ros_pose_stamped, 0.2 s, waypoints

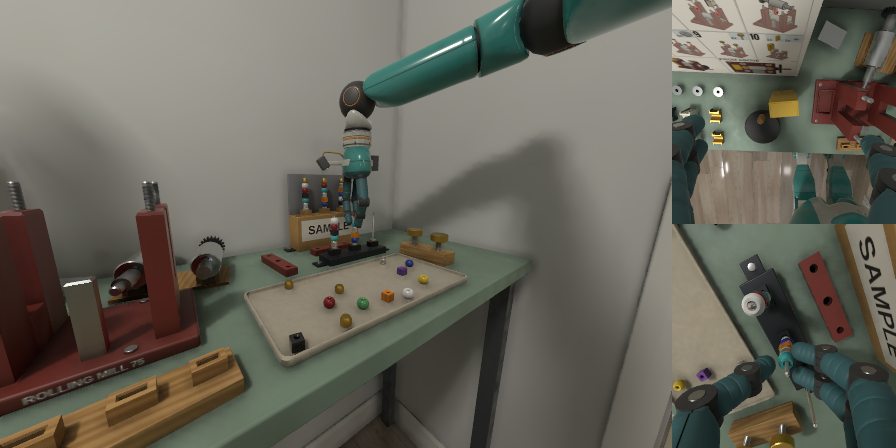R 542 -359 867, -1 0 -100, 93 -38 -1, 13, tips 0 -16 146, 12 15 147, -12 14 147. L 509 225 1079, 0 0 -100, 0 -100 0, 126, tips 0 75 145, 12 -74 147, -12 -74 147. Base. Head -34 10. Camera 170 -52 944, 81 -55 -18, -56 -83 0
right_pose: {position: {x: 0.5416, y: -0.3589, z: 0.8671}, orientation: {x: -0.831, y: -0.557, z: 0.004, w: 0.003}}
right_gripper: {position: 0.0132}
right_thumb: {thumb_x: 0.0000, thumb_y: -0.0159, thumb_z: 0.1458}
right_index: {index_x: 0.0115, index_y: 0.0145, index_z: 0.1467}
right_middle: {middle_x: -0.0115, middle_y: 0.0144, middle_z: 0.1467}
left_pose: {position: {x: 0.5092, y: 0.2252, z: 1.0792}, orientation: {x: 1.000, y: 0.000, z: 0.000, w: 0.000}}
left_gripper: {position: 0.1261}
left_thumb: {thumb_x: 0.0000, thumb_y: 0.0751, thumb_z: 0.1454}
left_index: {index_x: 0.0115, index_y: -0.0740, index_z: 0.1466}
left_middle: {middle_x: -0.0115, middle_y: -0.0740, middle_z: 0.1466}
base: {forward: 0.0000, left: 0.0000, turn_left: 0.000}
head: {pan: -0.599, tilt: 0.183}

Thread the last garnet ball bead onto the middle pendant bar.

right_pose: {position: {x: 0.5397, y: -0.3564, z: 0.8981}, orientation: {x: -0.831, y: -0.557, z: 0.003, w: 0.003}}
right_gripper: {position: 0.0130}
right_thumb: {thumb_x: 0.0000, thumb_y: -0.0156, thumb_z: 0.1458}
right_index: {index_x: 0.0115, index_y: 0.0142, index_z: 0.1468}
right_middle: {middle_x: -0.0115, middle_y: 0.0141, middle_z: 0.1468}
left_pose: {position: {x: 0.5092, y: 0.2253, z: 1.0792}, orientation: {x: 1.000, y: 0.000, z: 0.000, w: 0.000}}
